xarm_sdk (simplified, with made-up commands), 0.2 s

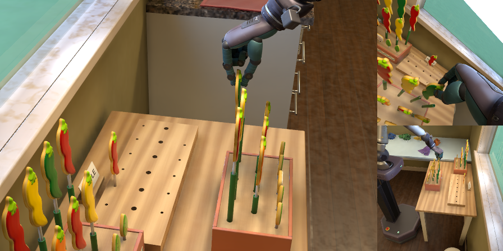R 468 261 347, 0 1 -100, 99 15 0, 0, tips 16 37 125, 16 57 126, 7 44 67, -10 41 59, -21 40 54. Base. Camera 250 1181 863, 28 -78 -56, -94 -34 2
arm.set_servo_cartesian([468.2, 261.4, 346.9, -179.9, -0.7, 98.8])
arm.set_gripper_position(0)
arm.move_thumb(15.9, 37.5, 124.9)
arm.move_index(16.4, 56.5, 126.1)
arm.move_middle(6.6, 44.2, 67.1)
arm.move_ring(-9.6, 41.3, 59.3)
arm.move_little(-21.3, 40.2, 53.7)
base.move(0.0, 0.0, 0.0)

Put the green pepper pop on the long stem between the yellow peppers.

arm.set_servo_cartesian([470.1, 260.8, 338.0, -179.8, -0.8, 98.5])
arm.move_thumb(17.2, 44.5, 122.9)
arm.move_index(17.4, 49.0, 123.9)
arm.move_middle(6.6, 44.2, 67.2)
arm.move_ring(-9.7, 41.3, 59.3)
arm.move_little(-21.0, 40.2, 53.8)
base.move(0.1, 0.2, 0.0)
